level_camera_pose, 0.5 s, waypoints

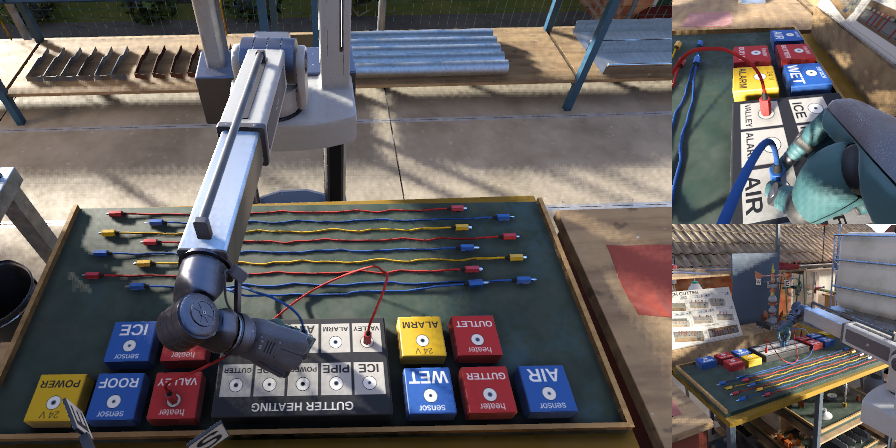R -64 766 386, 21 83 52, 88 7 -46, 0, tips 15 39 122, 17 62 122, 7 32 69, -7 29 63, -17 31 56. Base. Camera 849, 0 77 64, 100 0 0
R484691346521583552588507454000t500500500i500500500m500500500r500500500l500500500 B500500500

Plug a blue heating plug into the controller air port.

R484692346521581555588509454000t503510496i501490497r500500499l501500500
